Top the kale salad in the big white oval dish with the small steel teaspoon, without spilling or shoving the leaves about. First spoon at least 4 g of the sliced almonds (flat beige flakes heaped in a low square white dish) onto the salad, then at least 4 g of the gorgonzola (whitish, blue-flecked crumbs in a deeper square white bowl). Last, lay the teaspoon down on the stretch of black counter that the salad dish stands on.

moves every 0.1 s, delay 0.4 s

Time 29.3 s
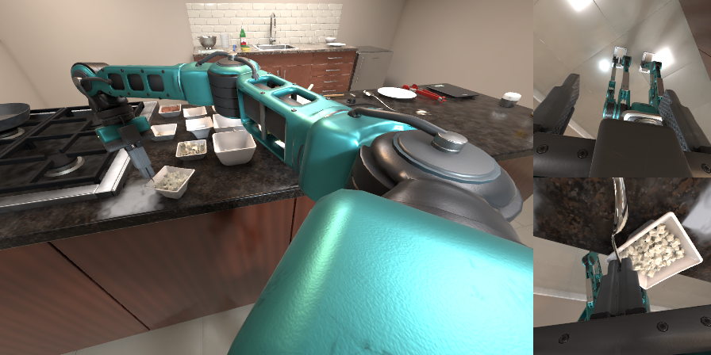C540 R427581349519595476578500562002e488528342 L405530236500600500554500584094e398497166

R486503505500531500500
R486506506500531500500
R487511505500530500500
R490520504500523500500
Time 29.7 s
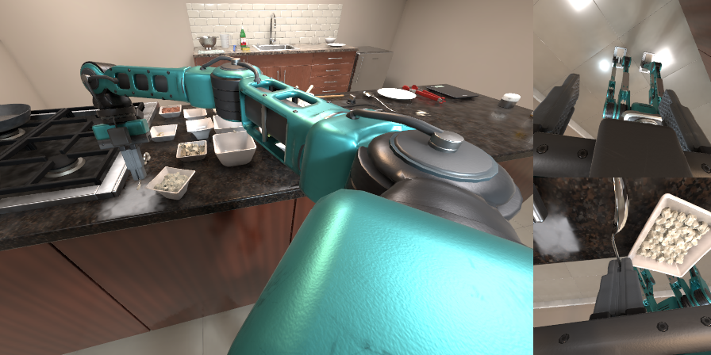C540 R421581349506595469598500520002e488529342 L405531236500600500554500584094e398497166

R493528503501515500500
R496529502501508500500
R499524501
R501518500
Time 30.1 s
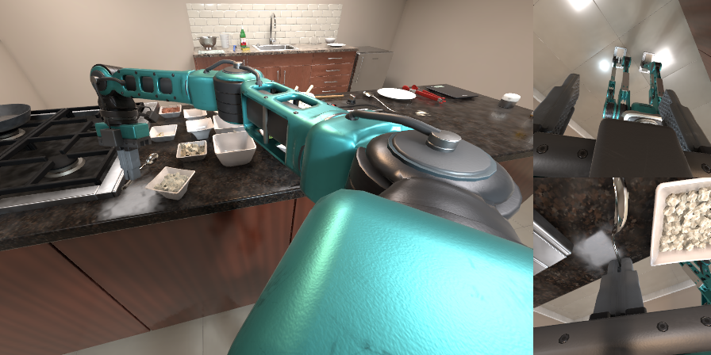C540 R416585352492595470597500475002e489532343 L405531236500600500554500584094e398497166

R500512500
R500505500
hold
hold
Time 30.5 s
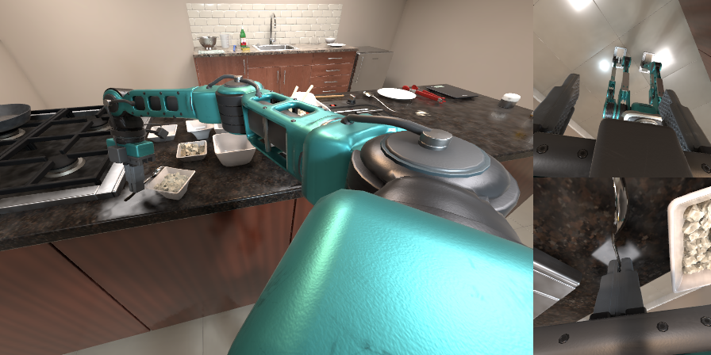C540 R414596352489595471594500465002e489537343 L405531236500600500554500584094e398497166

R498501501502500505500
R497501502503500510500
R496500502504500512500
R496500502504500512500
